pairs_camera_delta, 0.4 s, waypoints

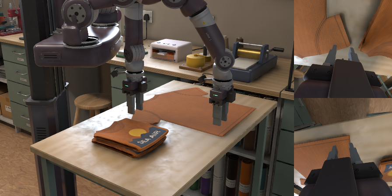R 262 77 1287, 1 93 36, -59 29 -75, 39. L -45 41 1396, 0 94 35, -60 29 -75, 41. Base. Camera 578, -1 -94 -35

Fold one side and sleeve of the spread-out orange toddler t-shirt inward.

R: position x=+3 y=+34 z=+14 rotation rx=-0.3 ry=+0.6 rz=-0.1 | L: position x=+2 y=+34 z=+15 rotation rx=-0.3 ry=+0.1 rz=-0.3 | base forward=+0 left=+0 turn_left=+0.0
